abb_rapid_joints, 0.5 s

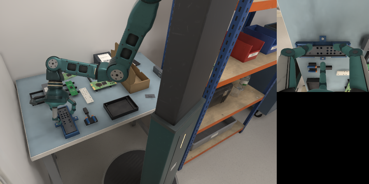R joints -38 11 85 40 -98 90, 320 273 878, 0 -1 -100, 68 -74 1, 69, tips 0 -42 152, 36 21 153, -38 22 153. Torso joints 812. Base. Camera -324 528 1555, 48 -61 -64, -75 -66 7
MoveAbsJ [-37.9,11.1,84.7,39.7,-97.7,90.2], vmax, fine, tool0;
g_MoveTo 68.9;
Set_thumb [0.0,-41.9,152.1];
Set_index [36.5,21.1,152.5];
Set_middle [-38.3,22.1,152.9];
Set_torso [811.7];
Set_base [0.0,0.0,0.0];

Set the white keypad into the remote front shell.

MoveAbsJ [-37.9,11.1,86.4,39.9,-99.0,91.3], vmax, fine, tool0;
g_MoveTo 69.5;
Set_thumb [0.0,-42.7,152.1];
Set_index [37.6,21.4,152.6];
Set_middle [-37.2,22.1,152.9];
Set_base [-0.2,0.0,0.0];
